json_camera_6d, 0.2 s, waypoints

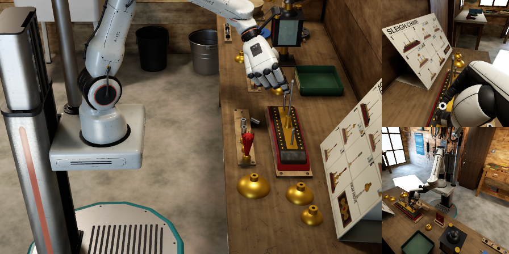R 315 -134 1767, 55 70 46, -5 58 -82, 3, tips 22 48 176, 23 81 178, 9 64 89, -14 61 80, -31 59 72. Base. Camera 1040, -1 -82 -57
{"arm": {"position": [0.315, -0.134, 1.767], "rotation": [0.836, -0.424, -0.349, -0.049, 0.576, -0.816], "gripper": 0.003, "thumb": [0.022, 0.048, 0.176], "index": [0.023, 0.081, 0.178], "middle": [0.009, 0.064, 0.089], "ring": [-0.014, 0.061, 0.080], "little": [-0.031, 0.059, 0.072]}, "base": [0.000, 0.000, 0.000]}

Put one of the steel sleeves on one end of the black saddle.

{"arm": {"position": [0.316, -0.131, 1.769], "rotation": [0.834, -0.426, -0.350, -0.048, 0.576, -0.816], "gripper": 0.000, "thumb": [0.025, 0.062, 0.172], "index": [0.025, 0.069, 0.174], "middle": [0.009, 0.064, 0.089], "ring": [-0.014, 0.062, 0.079], "little": [-0.030, 0.059, 0.073]}, "base": [0.000, 0.000, 0.000]}
